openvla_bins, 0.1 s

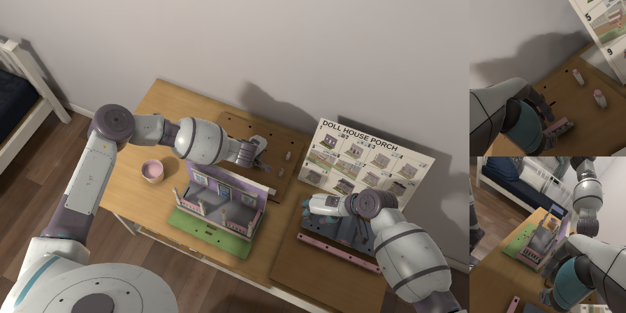R 268 199 1216, 0 45 89, -90 -39 19, 19, tips 21 39 153, 33 78 155, 9 77 154. L 80 9 1526, -8 47 88, -41 79 -46, 14, tips 21 -38 153, 33 -78 155, 9 -67 155. Base. Camera 1441, 0 -45 -89

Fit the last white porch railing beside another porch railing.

128 128 128 128 128 128 40 128 128 128 128 128 128 128 128 128 128 128 128 128 128 128 3 129 122 126 128 131 127 128 130 127 128 128 128
